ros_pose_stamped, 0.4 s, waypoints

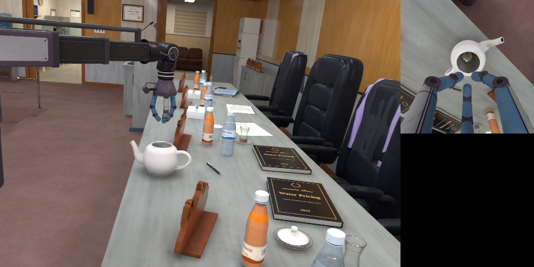R 514 -546 224, 0 0 -100, 98 18 0, 19, tips 0 -17 147, 15 9 147, -15 9 147. Camera -800 -568 547, 96 -9 -27, -7 -99 9
pose: {position: {x: 0.5139, y: -0.5462, z: 0.2236}, orientation: {x: 0.641, y: 0.768, z: -0.001, w: 0.000}}
gripper: {position: 0.0186}
thumb: {thumb_x: 0.0000, thumb_y: -0.0170, thumb_z: 0.1466}
index: {index_x: 0.0153, index_y: 0.0087, index_z: 0.1466}
middle: {middle_x: -0.0150, middle_y: 0.0087, middle_z: 0.1467}

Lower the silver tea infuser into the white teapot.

pose: {position: {x: 0.4883, y: -0.5170, z: 0.2265}, orientation: {x: 0.639, y: 0.765, z: -0.013, w: 0.074}}
gripper: {position: 0.0507}
thumb: {thumb_x: 0.0000, thumb_y: -0.0354, thumb_z: 0.1466}
index: {index_x: 0.0306, index_y: 0.0176, index_z: 0.1466}
middle: {middle_x: -0.0304, middle_y: 0.0177, middle_z: 0.1467}
